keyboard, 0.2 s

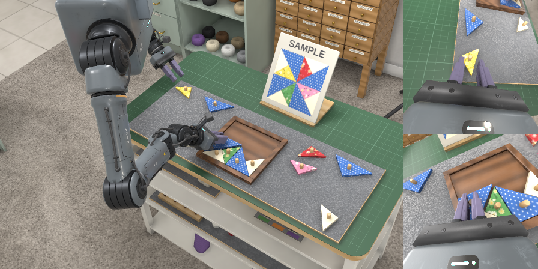R -33 1167 1160, 65 60 48, 59 1 -81, 12. L -204 1146 1509, 57 62 -54, -69 0 -72, 30. Base. Camera 1217, -6 70 71, 100 9 0

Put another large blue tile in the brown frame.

R> a3 f2 s2 x12
